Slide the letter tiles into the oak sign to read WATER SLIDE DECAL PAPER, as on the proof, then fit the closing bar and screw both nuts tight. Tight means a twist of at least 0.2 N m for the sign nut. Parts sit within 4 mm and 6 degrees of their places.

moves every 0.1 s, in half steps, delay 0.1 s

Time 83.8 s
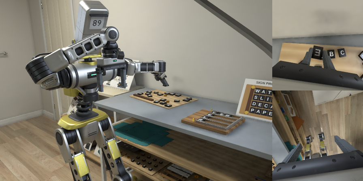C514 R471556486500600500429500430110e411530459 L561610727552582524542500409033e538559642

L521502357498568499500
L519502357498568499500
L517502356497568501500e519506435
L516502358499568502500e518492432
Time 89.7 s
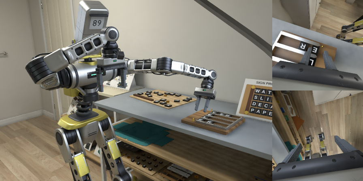C514 R471556486500600500429500430110e411530459 L584610560467584456420500560040e536545566

L508492612516418495500
L508490620518412495500
L506490624520410498500
L506490626520410502500e503486509
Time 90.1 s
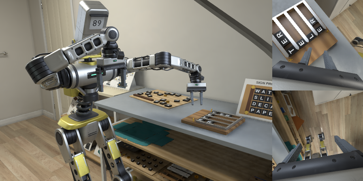C514 R471556486500600500429500430110e411530459 L586608584499590456400500502040e534538564

L505492628519410506500e511494518
L503492629518410510500e514500521
L500490630517410512500e520508530
L498490630515410513500e522514535
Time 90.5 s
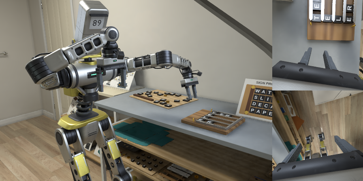C514 R471556486500600500429500430110e411530459 L587606615519596478426499433040e537536569

L495490627512410516500e527516547
L495490627509410518500e530516558
L493490626507410519500e532518571
L492490623504410520500e531520586
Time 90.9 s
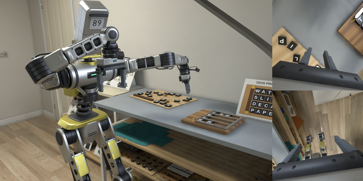C514 R471556486500600500429500430110e411530459 L586604640516599495476499403040e542539578

L492490617500412519500
L493490607497420516500
L493492586496436511500
L495496553498460508500
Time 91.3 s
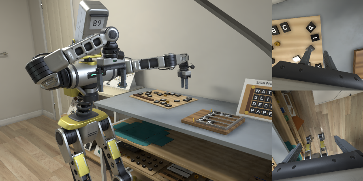C514 R471556486500600500429500430110e411530459 L584601664503600501537500407040e547543598

L498496525499480504500
L500498506
L502500501500498500500
hold
